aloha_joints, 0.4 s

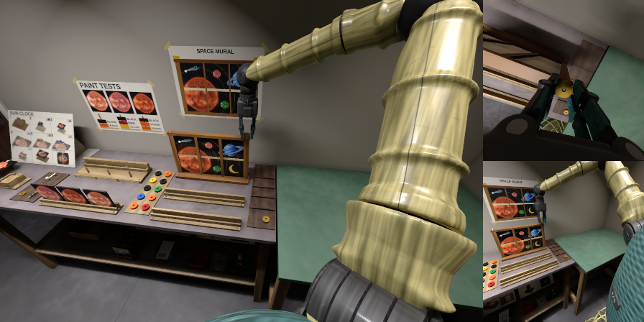R joints 159 45 5 101 -49 -65 -127, 679 -523 266, 0 0 -100, -66 -75 0, 28. Torso joints 617. Base. Head -38 37. Camera 119 -53 661, 63 -49 -60, -62 -79 0
[2.774, 0.789, 0.082, 1.756, -0.860, -1.135, -2.219, 0.25, 0.617, 0.000, 0.000, 0.000, -0.663, 0.646]

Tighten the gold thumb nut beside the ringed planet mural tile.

[2.775, 0.623, -0.071, 1.754, -0.657, -1.015, -1.499, 0.16, 0.617, 0.000, 0.000, 0.000, -0.663, 0.646]
